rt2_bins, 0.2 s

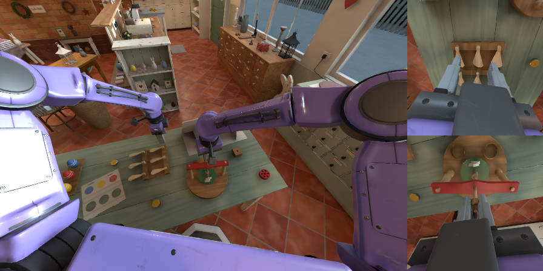R 418 30 1008, 0 0 -100, 41 -91 0, 14. L 519 271 990, 0 0 -100, -97 -24 0, 50. Base. Camera 125 10 1530, 62 8 -78, 13 -99 0

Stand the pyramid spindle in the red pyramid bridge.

0 128 128 124 128 128 128 255 128 128 128 128 128 128 118 128 128 128
